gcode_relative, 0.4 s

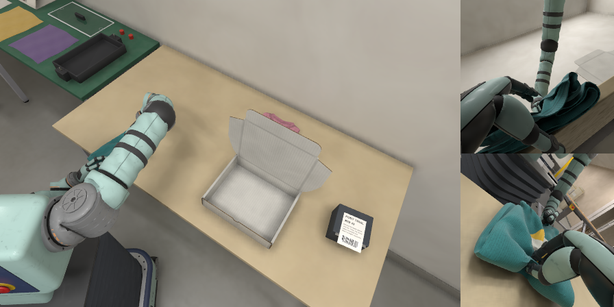R 495 -200 818, -8 13 -99, -54 83 16, 0, tips 16 37 102, 18 50 106, 3 44 103. L 396 -103 804, 38 -90 -21, -8 19 -98, 80, tips 12 7 104, 18 -86 105, 3 -86 106. Base. Camera -159 -513 1745, 55 -7 -84, -5 -100 5

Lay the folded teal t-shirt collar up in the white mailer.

T2 G91 G1 X0.4 Y0.2 Z15.4 A0.0 B0.0 C0.0 S80.4
